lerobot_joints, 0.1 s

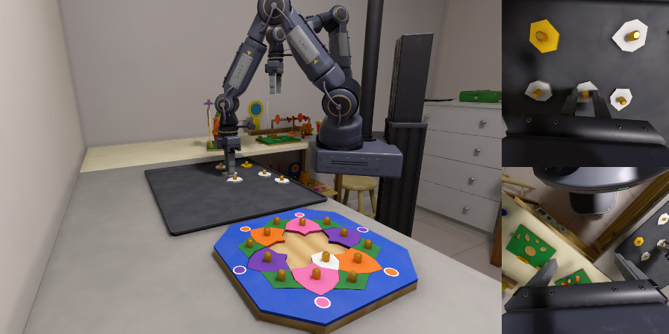R joints -30 10 4 107 -18 75 41, 342 -91 281, 0 0 -100, 0 100 0, 110. L joints -6 37 -24 111 -11 30 36, 421 284 26, 0 0 -100, -64 77 0, 28. Torso joints 510. Base. Camera 56 1183 304, 29 -92 -27, -95 -30 -2
{"right_j1.pos": -30.0, "right_j2.pos": 10.1, "right_j3.pos": 4.2, "right_j4.pos": 106.9, "right_j5.pos": -17.9, "right_j6.pos": 75.4, "right_j7.pos": 40.6, "right_grip.pos": 100, "left_j1.pos": -5.7, "left_j2.pos": 37.4, "left_j3.pos": -23.6, "left_j4.pos": 111.1, "left_j5.pos": -11.0, "left_j6.pos": 29.7, "left_j7.pos": 36.1, "left_grip.pos": 26, "t1.pos": 509.9, "forward.pos": 0.0, "left.pos": 0.0, "turn_left.pos": 0.0}

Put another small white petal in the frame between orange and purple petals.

{"right_j1.pos": -30.0, "right_j2.pos": 10.1, "right_j3.pos": 4.2, "right_j4.pos": 106.9, "right_j5.pos": -17.9, "right_j6.pos": 75.4, "right_j7.pos": 40.6, "right_grip.pos": 100, "left_j1.pos": -5.7, "left_j2.pos": 37.3, "left_j3.pos": -23.6, "left_j4.pos": 111.1, "left_j5.pos": -11.0, "left_j6.pos": 29.7, "left_j7.pos": 36.1, "left_grip.pos": 0, "t1.pos": 509.9, "forward.pos": 0.0, "left.pos": 0.0, "turn_left.pos": 0.0}
